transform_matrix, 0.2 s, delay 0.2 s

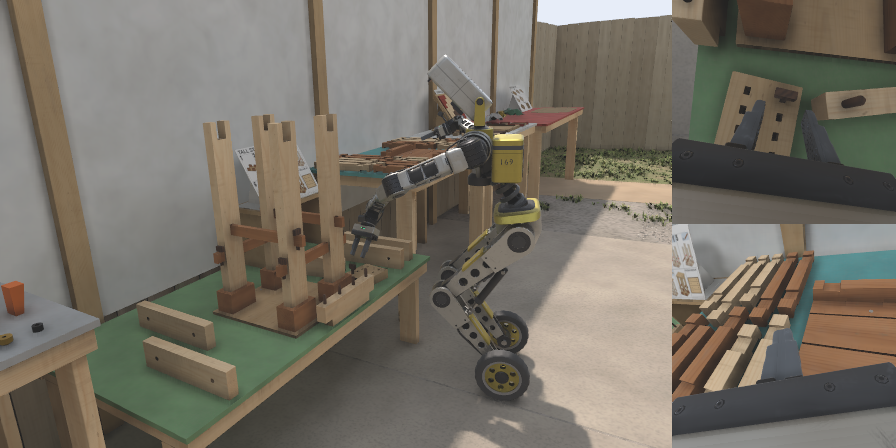R 385 -739 482, 92 11 -37, 13 -99 2, 0. L 512 136 116, 23 52 -82, 92 -40 1, 44. Base. Camera -104 2093 846, 33 -90 -28, -94 -32 -5
right matrix: 0.366 0.130 0.922 0.385 0.062 -0.991 0.115 -0.739 0.929 0.016 -0.371 0.482; gripper: 0.000
left matrix: 0.325 0.917 0.229 0.512 0.758 -0.398 0.517 0.136 0.565 0.005 -0.825 0.116; gripper: 0.044
base: 0.000 0.000 0.000

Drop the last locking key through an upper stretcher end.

right matrix: 0.365 0.130 0.922 0.385 0.062 -0.991 0.115 -0.739 0.929 0.016 -0.370 0.482
left matrix: 0.330 0.914 0.236 0.512 0.748 -0.406 0.525 0.132 0.575 0.004 -0.818 0.114
